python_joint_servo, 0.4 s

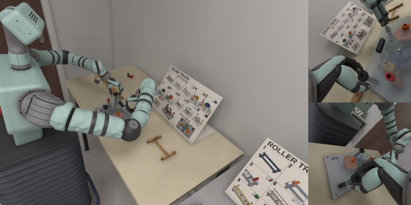R joints 64 42 -46 84 136 -106 -38, 482 -106 110, 0 0 -100, -49 87 0, 23, tips 12 21 105, 19 57 105, 5 56 105. L joints 58 53 -55 118 68 -82 71, 484 104 99, 0 0 -100, -88 47 0, 37, tips 12 -14 105, 20 -64 105, 5 -64 105. Torso joints 236. Base. Camera 48 -869 807, 50 64 -59, 82 -57 7
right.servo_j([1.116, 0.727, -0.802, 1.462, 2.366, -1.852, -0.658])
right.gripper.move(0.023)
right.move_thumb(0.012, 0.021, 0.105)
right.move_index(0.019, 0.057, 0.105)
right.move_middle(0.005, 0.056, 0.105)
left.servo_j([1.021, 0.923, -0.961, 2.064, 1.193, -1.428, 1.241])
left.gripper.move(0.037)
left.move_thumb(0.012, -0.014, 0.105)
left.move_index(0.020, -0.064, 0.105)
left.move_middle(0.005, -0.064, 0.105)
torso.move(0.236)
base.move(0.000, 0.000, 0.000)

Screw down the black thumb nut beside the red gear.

right.servo_j([1.106, 0.721, -0.798, 1.448, 2.360, -1.849, -0.677])
right.gripper.move(0.007)
right.move_thumb(0.014, 0.036, 0.101)
right.move_index(0.018, 0.048, 0.103)
right.move_middle(0.005, 0.050, 0.103)
left.servo_j([1.029, 0.905, -0.972, 2.076, 1.171, -1.513, 1.380])
left.gripper.move(0.023)
left.move_thumb(0.013, -0.022, 0.105)
left.move_index(0.020, -0.059, 0.105)
left.move_middle(0.005, -0.055, 0.105)
